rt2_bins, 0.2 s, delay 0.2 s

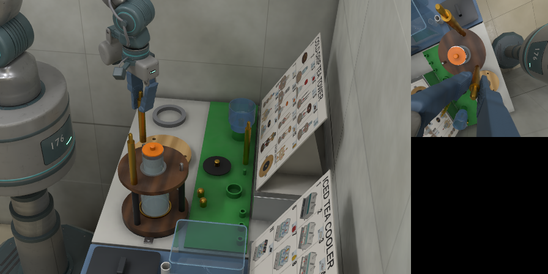R 436 0 322, -1 0 -100, -92 38 1, 16. Base. Camera 1070 -1076 1213, -30 72 -63, 92 40 2

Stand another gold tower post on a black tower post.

0 127 129 123 128 128 128 230 128 128 128
